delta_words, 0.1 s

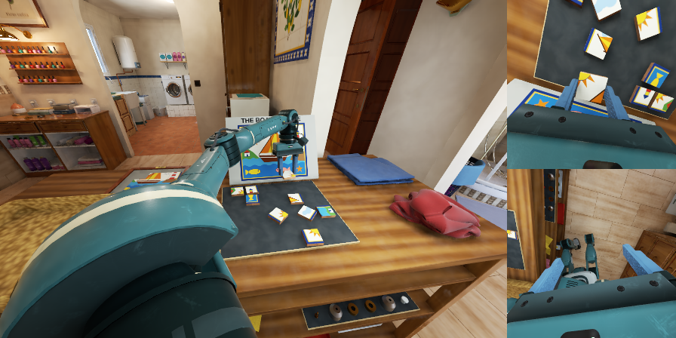R 392 45 -92, 0 100 0, 55 0 -84, 110. L 139 354 592, 6 98 -21, -97 0 -26, 49. Base. Head 57 30. Camera 443, 0 50 87, 100 0 0

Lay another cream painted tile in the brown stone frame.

R right 0 L left 37 up 49 away 8 ccw 13 close 6 B500500500
